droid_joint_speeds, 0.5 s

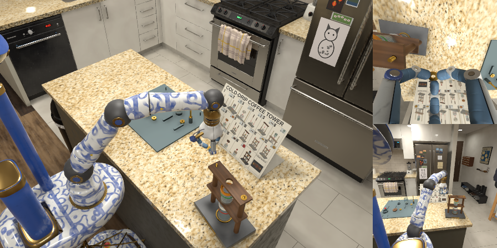R joints 36 30 3 63 -1 88 -92, 495 -291 278, 0 1 -100, 52 85 1, 16, tips 0 -18 132, 12 6 132, -14 7 133. Torso joints 590. Base. Camera -105 -838 1163, 48 55 -68, 75 -66 0

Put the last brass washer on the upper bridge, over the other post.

[0.22, 0.17, -0.08, -0.48, 0.05, 0.30, -0.02, 1.00, 0.000, 0.000, 0.000, 0.000, 0.000, 0.000, 0.000, 0.000, 0.000, 0.000, 0.000, 0.000, 0.000]
